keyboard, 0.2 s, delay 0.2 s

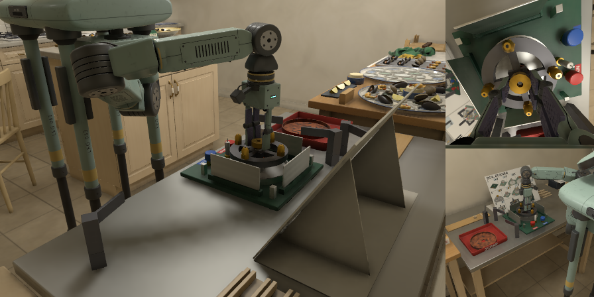R 86 341 829, 0 100 0, -61 0 80, 35. Base. Camera 445, -1 40 92, 100 2 0

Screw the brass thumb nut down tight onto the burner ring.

> z15
